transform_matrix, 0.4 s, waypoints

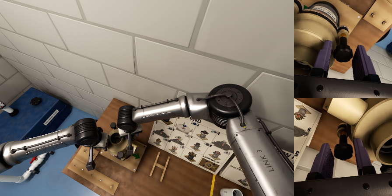R 443 68 241, 0 0 -100, -26 97 1, 37. L 394 207 240, 0 0 -100, 11 99 0, 37. Base. Camera 230 -1 876, 54 -1 -84, -2 -100 0
right matrix: -0.967 -0.255 -0.003 0.443 -0.255 0.967 0.004 0.068 0.002 0.005 -1.000 0.241; gripper: 0.037
left matrix: -0.994 0.107 -0.002 0.394 0.107 0.994 -0.004 0.207 0.002 -0.004 -1.000 0.240; gripper: 0.037
base: 0.000 0.000 0.000

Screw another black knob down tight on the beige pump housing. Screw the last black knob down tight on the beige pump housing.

right matrix: -0.839 -0.545 -0.004 0.443 -0.545 0.839 0.003 0.069 0.002 0.005 -1.000 0.240; gripper: 0.022
left matrix: -0.979 -0.206 -0.001 0.394 -0.206 0.979 -0.004 0.207 0.002 -0.004 -1.000 0.240; gripper: 0.019
